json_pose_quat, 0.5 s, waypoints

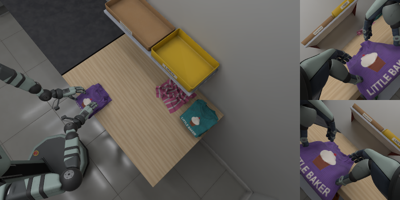R 566 -60 879, 34 26 -90, 91 13 38, 74, tips 13 -4 105, 18 83 105, 3 82 105, -11 83 102. L 569 55 878, 34 -26 -91, -91 17 -39, 62, tips 13 -2 105, 17 -77 106, 3 -77 105, -11 -77 102. Base. Camera 594 -504 1963, 26 20 -95, 73 -68 6
{"right": {"position": [0.566, -0.060, 0.879], "rotation": [0.049, 0.623, 0.751, 0.214], "gripper": 0.074, "thumb": [0.013, -0.004, 0.105], "index": [0.018, 0.083, 0.105], "middle": [0.003, 0.082, 0.105], "ring": [-0.011, 0.083, 0.102]}, "left": {"position": [0.569, 0.055, 0.878], "rotation": [0.052, -0.607, 0.765, -0.211], "gripper": 0.062, "thumb": [0.013, -0.002, 0.105], "index": [0.017, -0.077, 0.106], "middle": [0.003, -0.077, 0.105], "ring": [-0.011, -0.077, 0.102]}, "base": [0.000, 0.000, 0.000]}

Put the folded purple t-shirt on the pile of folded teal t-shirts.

{"right": {"position": [0.535, -0.059, 0.873], "rotation": [0.142, 0.607, 0.709, 0.330], "gripper": 0.075, "thumb": [0.013, -0.005, 0.105], "index": [0.017, 0.083, 0.105], "middle": [0.003, 0.083, 0.105]}, "left": {"position": [0.537, 0.057, 0.871], "rotation": [0.148, -0.594, 0.721, -0.325], "gripper": 0.074, "thumb": [0.013, 0.004, 0.105], "index": [0.018, -0.082, 0.106], "middle": [0.003, -0.082, 0.105], "ring": [-0.011, -0.083, 0.102]}}
